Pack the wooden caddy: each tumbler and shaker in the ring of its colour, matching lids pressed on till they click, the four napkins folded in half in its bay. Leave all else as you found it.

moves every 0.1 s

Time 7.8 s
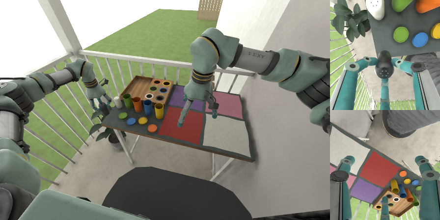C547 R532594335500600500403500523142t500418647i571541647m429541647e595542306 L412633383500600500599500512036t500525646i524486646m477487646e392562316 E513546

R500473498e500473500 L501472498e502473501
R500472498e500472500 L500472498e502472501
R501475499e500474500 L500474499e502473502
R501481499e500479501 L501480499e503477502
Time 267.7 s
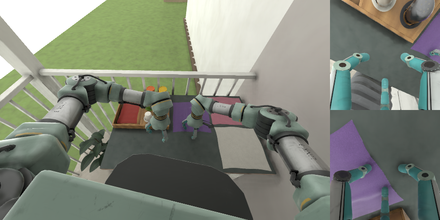C552 R542672344500600495412497453070t500456647i537521647m464521646e586585300 L493648330494600500556503582081t500549647i542476647m458476647e427576334 E512552

hold
R501504499500500500500
R501503499t500501500m498501501
hold
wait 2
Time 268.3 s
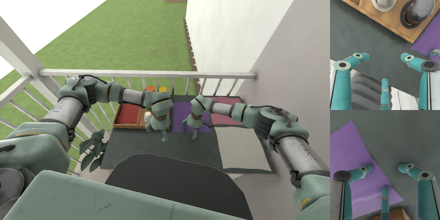C552 R542673345500600495414497450070t500457647i537521647m464522646e588586302 L493648329494600500553503584081t500549647i542476647m458476647e428576330 E512552

Rm497501501
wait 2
R500503499t500503499i497498499m502498500
Rt500511498i487493497m512492497
R500503500t500522494i474485491m526484491
R501503500t500531488i464479482m538477481
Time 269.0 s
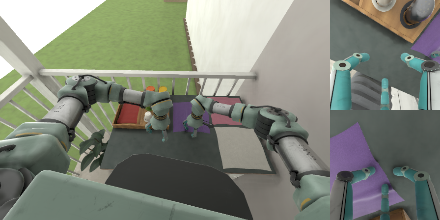C552 R542673344500600495412497453034t500472643i520512642m480512642e586586300 L493648330494600500556503582081t500549647i542476647m458476647e427576334 E512552

Rt500527489i470483484m530482484
R500500500t500487506i516509508m484509508
Rt500478510i524515513m475516513
R500500501
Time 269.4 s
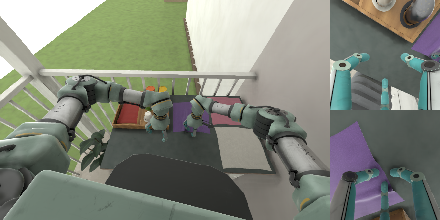C552 R542673344500600494412497453037t500474645i524513645m478512645e586586300 L493648330495600500556503582081t500549647i542476647m458476647e427576334 E512552

Rt500488503
Rt500479503i496498499m501499500
Rt500479503i477487491m519489493
Rt500508496i452473474m544474476
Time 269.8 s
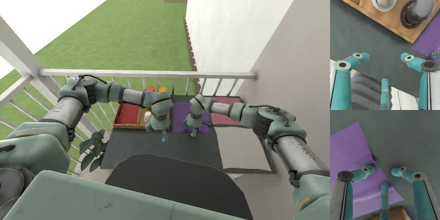C552 R542673345500600495414497450042t500464646i522513645m478512644e587586303 L493648329495600500553503585081t500549647i542476647m458476647e428576330 E512552

Rt500501501i499500503m500500503
Ri522513507m478513507
Rm475518507
Rt500495502m484511502
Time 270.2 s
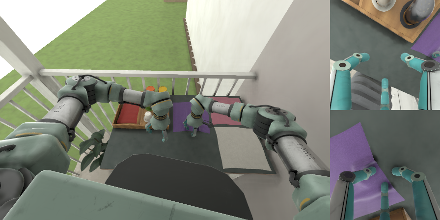C552 R542673345500600495412498453044t500468646i526515646m475513646e585586300 L493648330494600500556503582081t500549647i542476647m458476647e427576334 E512552

Rm490506501
Rt500495501m493505501
R501502498t500494501m494505501
R501501498m494504501
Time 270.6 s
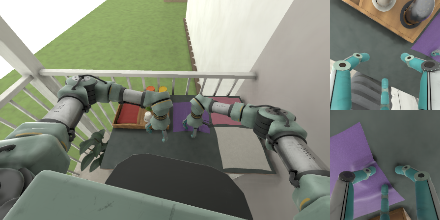C552 R542673345500600495412498453051t500467646i530518646m471516646e586586300 L493648330494600500556503582081t500549647i542476647m458476647e427576334 E512552

hold
R501501499t500494501m496504501
R500500499m497503501
Rm497503502
Rt500497501m498502502
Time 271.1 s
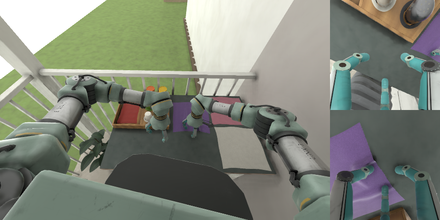C552 R542672345500600495412497453058t500461647i530518646m468519647e586585300 L493648330494600500556503582081t500549647i542476647m458476647e427576334 E512552

hold
Rt500501500m498501501
Rt500503500m499501501
R500502499t500504499
R500503499
Rm499500500
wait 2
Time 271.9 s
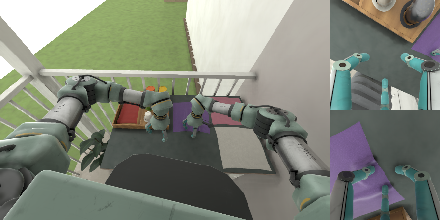C552 R542672345499600495412497453055t500465647i530518646m469518647e586585300 L493648330494600500556503582081t500549647i542476647m458476647e427576334 E512552

R500503498
Rm499500501
R501504498
hold
Rm499499501
hold
R501503497
R501503496
R501504495
R501504493
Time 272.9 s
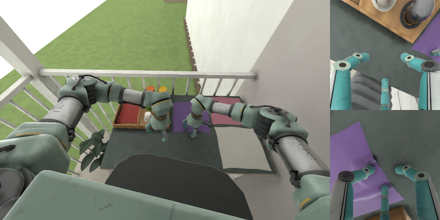C552 R542672345499600495412497453055t500465646i530518646m469517647e586586300 L493648330494600500556503582081t500549647i542476647m458476647e427576334 E512552

R501504492
R501504491
R501504490m502501500
R501504489m504502500
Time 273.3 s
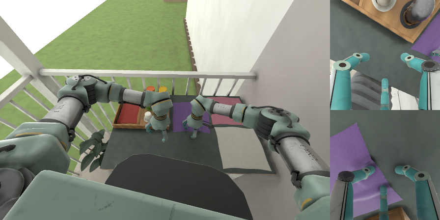C552 R542672343499600496412497453056t500465646i530518646m465515647e588586299 L493648330495600500556503582081t500549647i542476647m458476647e427576334 E512552

R501504488m506504500
R500504488m508504500
R500504489m509505500
R500504489m509505500
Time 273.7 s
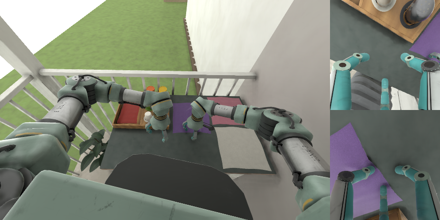C552 R542672341499600496412497453055t500465646i530518646m466515647e589586298 L493648330495600500556503582081t500549647i542476647m458476647e427576334 E512552

R500504489m509505500
R501504490m508505500
R501504491
R500504492m506504500
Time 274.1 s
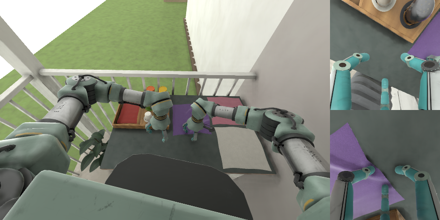C552 R542672339499600496412497453054t500465646i530518646m470517647e590586298 L493648330495600500556503582081t500549647i542476647m458476647e427576334 E512552

R500504493
hold
Rm504503500
Rm503503500
hold
Rm502503500
R500500499500500500500
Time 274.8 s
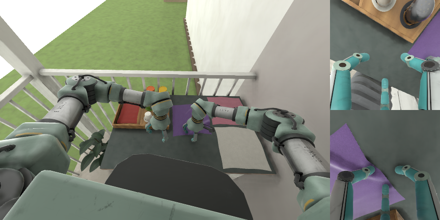C552 R542672338500600496412498453053t500465646i530518646m471518646e590586298 L493648330494600500556503582081t500549647i542476647m458476647e427576334 E512552

R500500497
R500500496499500500500t500497500i503502500m498504500
R500497496t500487500i510506500m488508500
R500492498t500476500i517510500m477512499
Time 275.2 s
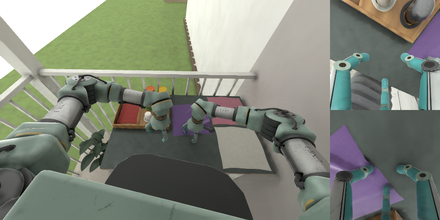C552 R542672337499600495412497453060t500461646i533519647m470522647e591586298 L493648330494600500556503582081t500549647i542476647m458476647e427576334 E512552

R501489503501500499500t500476499i517510500m476511499
R502488509t500488500m486504500
R503492514502501500500t500498500m495500500
R504495518503501500500
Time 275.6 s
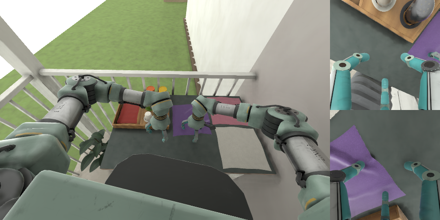C552 R543668341500600496412498453101t500441647i549529647m449530646e591583299 L493648330494600500556503582081t500549647i542476647m458476647e427576334 E512552

R504498520504501500500m501498500
R504498521504501500500
R504499521504501500500
R504499521503501500500
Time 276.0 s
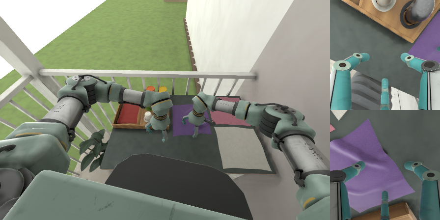C552 R544668348500600501411500454100t500442647i550529647m450529646e589583300 L493648330494600500556503582081t500549647i542476647m458476647e427576334 E512552

R504499521503502499500
R504499521504502499500
R503502519504501500500
R504505517504501500500
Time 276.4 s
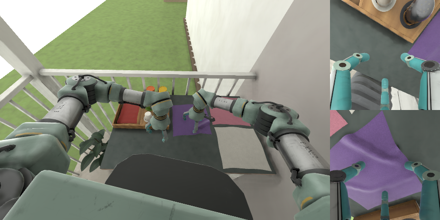C552 R546668356501600505410503456100t500442647i550529647m450529646e586583301 L493648330494600500556503582081t500549647i542476647m458476647e427576334 E512552

R503509511
R501511505
R500510501
R500507499
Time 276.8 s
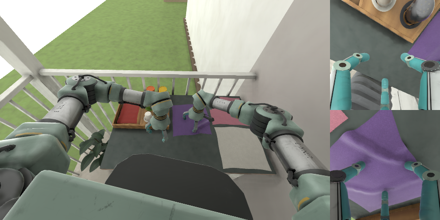C552 R546671358501600506410503457100t500442647i550529647m450529646e583585301 L493648330494600500556503582081t500549647i542476647m458476647e427576334 E512552

hold
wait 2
R500502499
R500503499i501500500
hold
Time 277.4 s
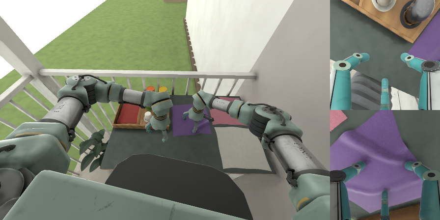C552 R546672358501600506410503457100t500442647i550529646m450529646e583586301 L493648330494600500556503582081t500549647i542476647m458476647e427576334 E512552

hold
Ri501499501
hold
R500503498
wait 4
R501503498
R501503497i501500501
R501503495
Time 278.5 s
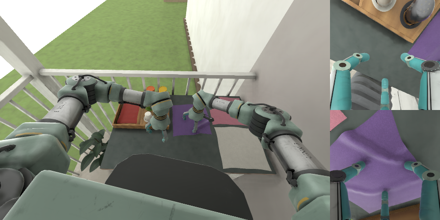C552 R546672358501600505410503457100t500442647i550529647m450529646e583586301 L493648330495600500556503582081t500549647i542476647m458476647e427576334 E512552

R500503494
R500503492
R500504491i504502500
R500504490
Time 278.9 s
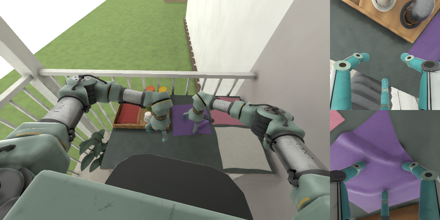C552 R546672356501600506410503456096t500442647i545526647m450529646e584586301 L493648330495600500556503582081t500549647i542476647m458476647e427576334 E512552

R500504490i508504500
R500503490i510505500
R500504489i511506500
R500504489i512507500
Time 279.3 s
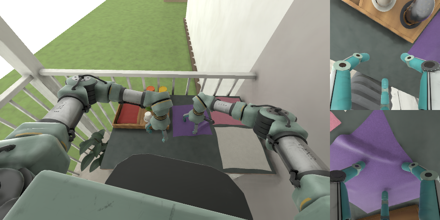C552 R546672354501600506410503456096t500442647i545525647m450529646e586586300 L493648330495600500556503582081t500549647i542476647m458476647e427576334 E512552

R500504489i513508499
R500504489i514509499
R500504489i515509499
R500504489i514508499
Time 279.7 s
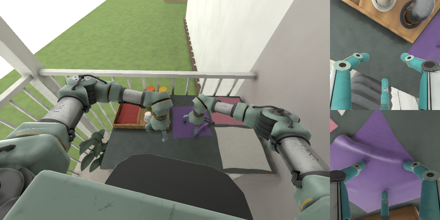C552 R546672351501600506410503456099t500442647i549528646m450529646e588586299 L493648330495600500556503582081t500549647i542476647m458476647e427576334 E512552

R499504489i514508499
R499504489
R500504490
R500504491
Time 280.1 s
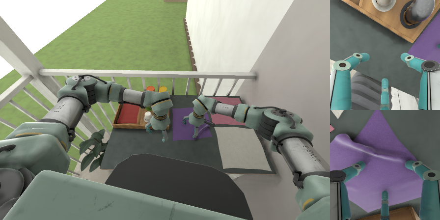C552 R545672349501600506410503456101t500442647i552530646m450529646e589586298 L493648330494600500556503582081t500549647i542476647m458476647e427576334 E512552

hold
R500504494
Ri509506499
hold
Ri508505499
hold
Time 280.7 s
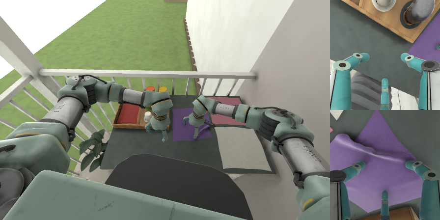C552 R545672348501600506410503456101t500442647i552530646m450529646e590586298 L493648330494600500556503582081t500549647i542476647m458476647e427576334 E512552

Ri508505500
Ri508505500 Lt500503500i503498500m497498500
R500503496i507505500 L501501500500501500500t500509500i509495500m492495500
R500502496 L503501501500502500500
R500499496i507504499 L506503502500505500500i506497500
R500496497 L510503503500508499500
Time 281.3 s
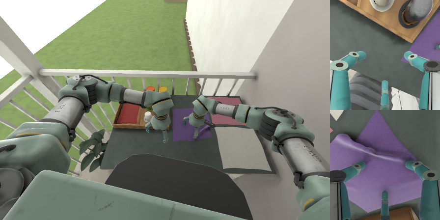C552 R545672348501600505410503456103t500442647i553531647m450529646e590586298 L494649330494600500558503581098t500557647i550471647m451471647e428576334 E512552

R500491498 L514505505500511499500
R500487500i497498500 L517506507500513499500
R503485500i494496501 L519508508500515499500
R507485500i493496501 L520509510500516499500
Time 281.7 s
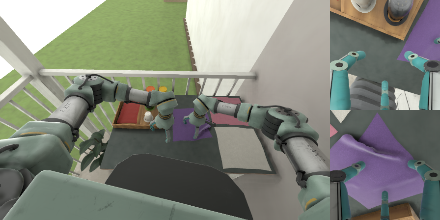C552 R546668348501600506410504456104t500442647i555532646m450529646e591583298 L499651333496600501570503572100t500558647i550471647m450471647e433576335 E512552

R512488502 L521509510500517499500
R515492503 L522508510500517499500
R518497503 L522508509499517498500
R520498503 L522508509499517498500
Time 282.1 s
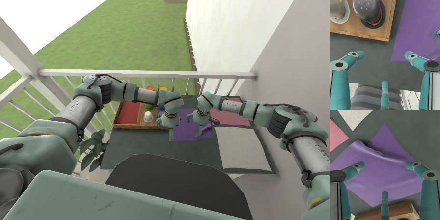C552 R550665349501600506410503457100t500442647i551529647m450529646e595581297 L507654336497600501583502556100t500558647i550471647m450471647e441577335 E512552

R520499503501500500500 L521509509500517498500
R520498504 L521509509500517499500
R520499504 L521509509500517499500
R520499504 L521508510500517499500
